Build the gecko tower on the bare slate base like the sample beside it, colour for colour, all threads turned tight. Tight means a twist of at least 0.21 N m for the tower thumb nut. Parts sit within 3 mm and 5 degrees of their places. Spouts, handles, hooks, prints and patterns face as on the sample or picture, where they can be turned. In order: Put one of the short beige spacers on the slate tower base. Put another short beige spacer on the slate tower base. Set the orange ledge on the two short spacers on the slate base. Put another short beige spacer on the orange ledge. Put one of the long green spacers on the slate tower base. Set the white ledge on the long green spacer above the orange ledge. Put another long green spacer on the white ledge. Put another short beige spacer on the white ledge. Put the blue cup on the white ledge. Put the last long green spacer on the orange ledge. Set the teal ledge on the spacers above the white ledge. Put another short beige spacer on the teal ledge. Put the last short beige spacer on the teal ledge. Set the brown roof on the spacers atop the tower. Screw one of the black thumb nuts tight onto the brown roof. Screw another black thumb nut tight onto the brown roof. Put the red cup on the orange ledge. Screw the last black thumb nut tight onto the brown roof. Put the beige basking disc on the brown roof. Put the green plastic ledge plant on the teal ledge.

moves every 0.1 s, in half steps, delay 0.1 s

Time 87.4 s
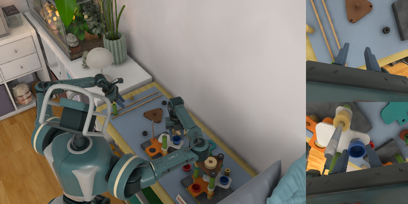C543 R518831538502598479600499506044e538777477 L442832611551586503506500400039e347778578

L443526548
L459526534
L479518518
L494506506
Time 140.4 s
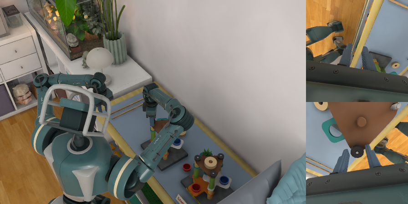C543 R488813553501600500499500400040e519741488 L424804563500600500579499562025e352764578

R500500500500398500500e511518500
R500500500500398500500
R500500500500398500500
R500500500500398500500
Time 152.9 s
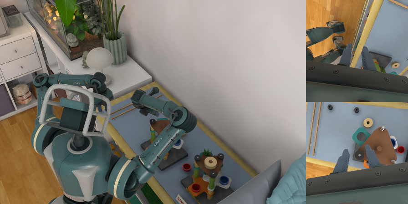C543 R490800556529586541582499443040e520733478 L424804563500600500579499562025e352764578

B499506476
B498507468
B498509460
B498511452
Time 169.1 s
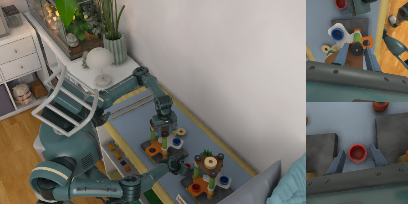C543 R532860516552571548569500427059e466786436 L502812531501600500408501461040e475773599

L500500500500396500500e498490501
L500500500500396500500
L500500500500396500500
L500500500500396500500
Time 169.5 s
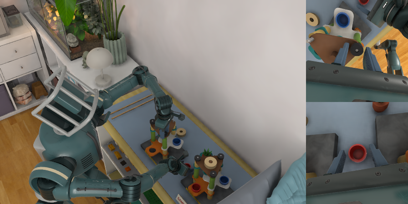C543 R532860516552571548569500427059e466786436 L502812531501600500462500408040e474772599

L500500500500398500500
L500500500500404500495
L500500500500442500500
L500500500500486500500
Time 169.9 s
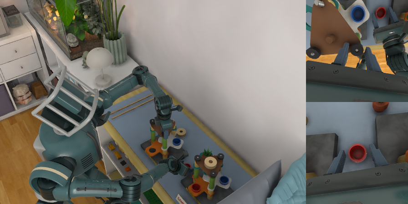C543 R532860516552571548569500427059e466786436 L502812531501600500530499405036e474772599

L500500500500516500495
L500500500500534500500e498492501
L500500500500562500495
L500500500500588500500
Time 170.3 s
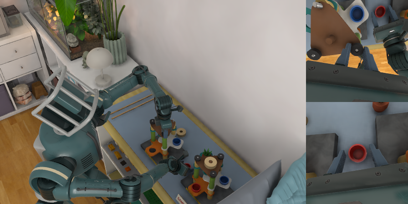C543 R532860516552571548569500427059e466786436 L502812531501600500515499401029e474771599

L500500500500600500500
L500500500500602500495
L500500500500602500495
L500500500500604500504
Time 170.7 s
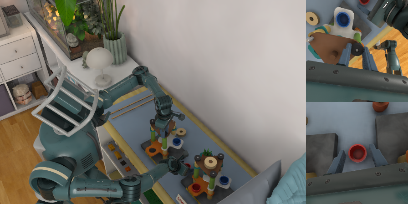C543 R532860516552571548569500427059e466786436 L502812531501600500446500416028e474772599

L500500500500604500500e500500500
L500500500500604500500
L500500500500604500500
L500500500500602500500
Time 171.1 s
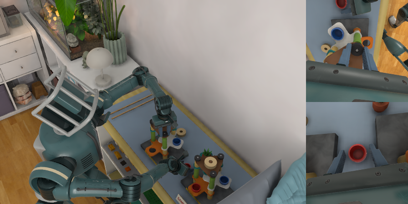C543 R532860516552571548569500427059e466786436 L502812532501600500403501477028e475773599

L500500500500602500500
L500500500500604500500
L500500500500604500500e500498500
L500500500500604500500
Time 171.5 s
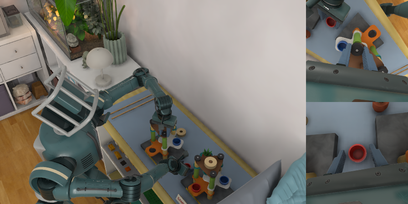C543 R532860516552571548569500427059e466786436 L502813532501600500413501550028e475775599

L500500500500604500500
L500500500500602500500
L500500500500602500500
L500500500500604500500
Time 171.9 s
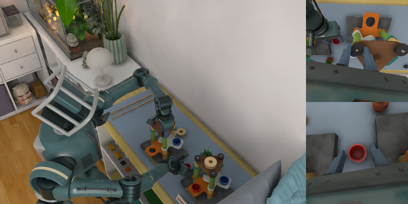C543 R532860516552571548569500427059e466785436 L502813532501600500471500596028e475775599

L498500501500604500500e500502500
L498500501500604500500
L498500501500604500500
L498500501500596500500
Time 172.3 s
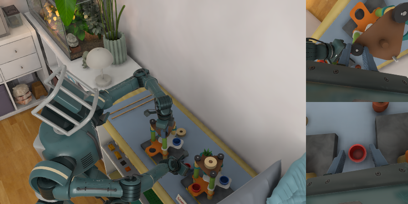C543 R532860516552571548569500427059e466785436 L502813531501600500546500589028e475776599

L498500501500560500500
L498500501500522500500
hold
hold
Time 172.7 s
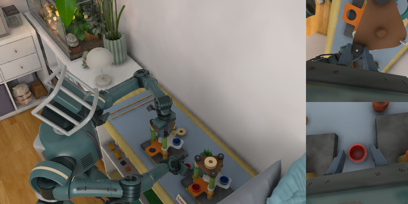C543 R532860516552571548569500427059e466785436 L502813531501600500575499566028e475777599

L500500500500500500512
L500500500500492500500
L500500500500454500500e497490503
L500498500500414500500
L500498500500394500500
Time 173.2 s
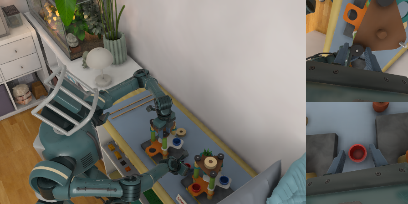C543 R532860516552571548569499427059e466785436 L502813531501600500565499576040e475776599

L498500501500390500500
L500502500500390500500
L500500500500390500500
L500500500498390501500e498492501
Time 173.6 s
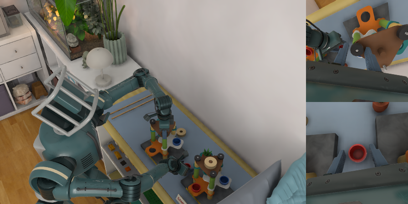C543 R532860516552571548569500427059e466785436 L502813531501600500492500600040e475775599

L500500500498390501500
L500500500500390500500
L500500500500390500500
L500500500500390500500e498492501
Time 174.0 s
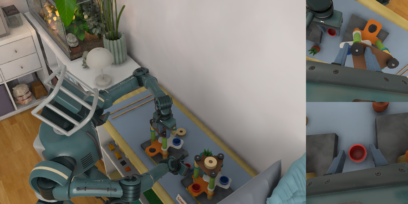C543 R532860516552571548569500427059e466785436 L502813531501600500422501563040e475774599

L500500500500390500500
L500500500500390500500
L500500500500390500500
L501500502500390500500
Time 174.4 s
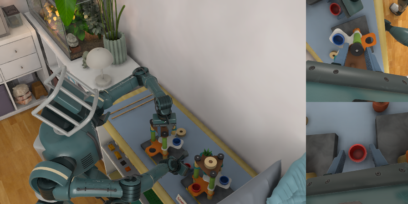C543 R532860516552571548569500427059e466786436 L502813531501600500401501486040e475773599

L501500502500390500500e498492501
L500500500500388500500
L499498498500390500500
L500500500500390500500
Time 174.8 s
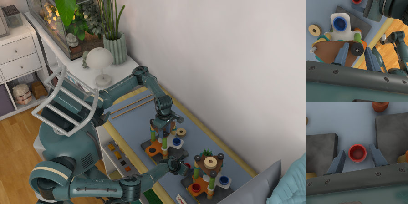C543 R532860516552571548569500427059e466785436 L502813532501600500442500419040e474772599

L500500500500390500500
L500500500500390500500e498490501
L500500500500390500500
L500500500500390500500
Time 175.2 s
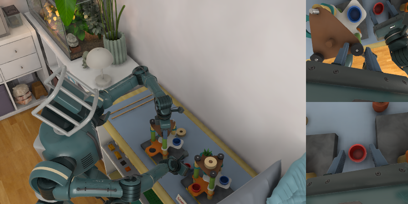C543 R532860516552571548569500427059e466786436 L502813531501600500519499402040e474771599

L500500500500398500495
L500500500500438500500
L500500500500486500495
L500500500500516500495
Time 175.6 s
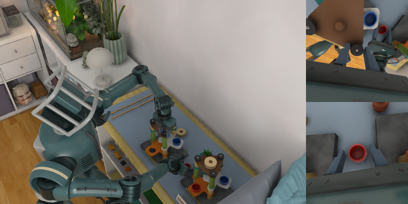C543 R532860516552571548569500427059e466786436 L502812531501600500576499435035e474771600

L500500500500534500495
L500500500500562500495
L500500500500590500500e500500500
L500500500500602500495
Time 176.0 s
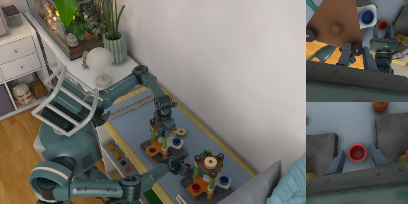C543 R532860516552571548569500427059e466786436 L502813531501600500557499418029e474771600

L500500500500606500500
L500500500500606500504
L500500500500606500500e500500500
L500500500500606500500
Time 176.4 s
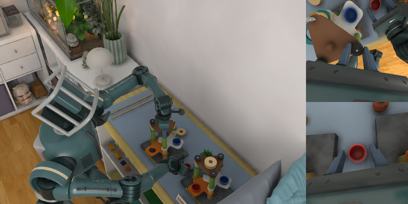C543 R532860516552571548569500427059e466785436 L502813531501600499484500401029e474772599

L500500500500606500500
L500500500500606500500
L500500500500606500500
L500500500500606500500
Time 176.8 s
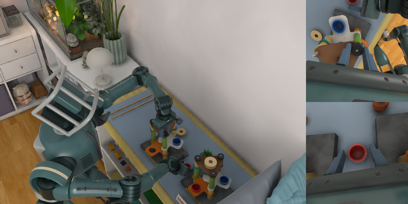C543 R532860516552571548569500427059e466785436 L502813531501600499419500441029e475773599

L500500500500606500500e500500500
L500500500500606500500
L500500500500606500500
L500500500500606500500
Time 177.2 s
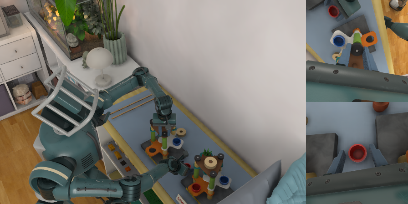C543 R532860516552571548569500427059e466786436 L502813531500600500401500515029e475774599

L500500500500606500500
L500500500500606500500e499500503
L500500500500606500500
L500500500500606500500
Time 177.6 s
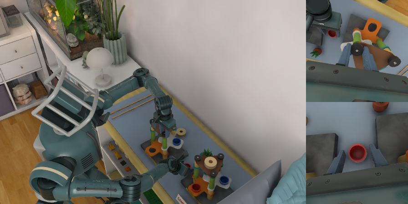C543 R532860516552571548569500427059e466786436 L502813531501600500441500581029e475775599

L500500500500608500500
L500500500498606501500
L500500500498598501500e499502503
L500500500500562500500
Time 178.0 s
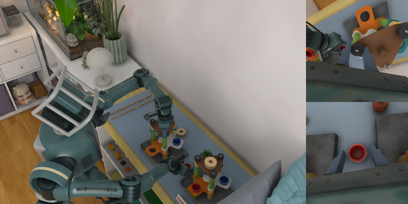C543 R532860516552571548569500427059e466786436 L502813531501600500515500599029e475776599

L500500500500524500500
hold
hold
L500500500498500501511
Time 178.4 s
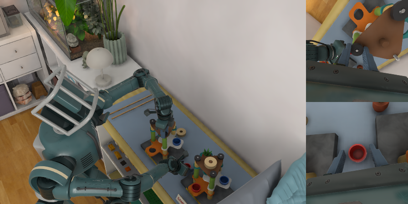C543 R532860516552571548569500427059e466785436 L502813531501600500542499591029e475776599

hold
hold
hold
L500500500500492500500
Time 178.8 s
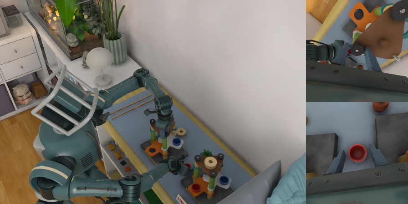C543 R532860516552571548569500427059e466785436 L502813531501600500542500591040e475776599

L500500500500456500500
L500500500500418500500
L500500500500400500500e498492501
L500500500500396500500
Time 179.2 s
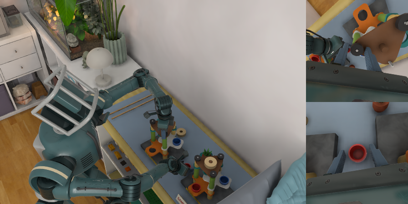C543 R532860516552571548569500427059e466785436 L502813531501600499512500599040e475776599

L500500500500396500500
L500500500500396500500
L500500500500396500500
L500500500500396500500e498490501
